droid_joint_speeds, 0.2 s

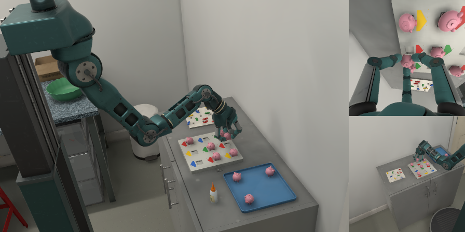R joints -24 22 87 -25 -74 -122, 556 184 66, 14 21 -97, -87 49 -2, 26, tips 0 -22 152, 18 10 153, -18 11 152. Torso joints 706. Base. Camera 251 -992 943, 7 84 -53, 98 -15 -11

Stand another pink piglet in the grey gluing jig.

[-0.16, 0.37, -0.73, -0.17, 0.00, -0.69, 0.93, 0.000, 0.000, 0.000, 0.000, 0.000, 0.000, 0.000, 0.000, 0.000, 0.000, 0.000, 0.000, 0.00]
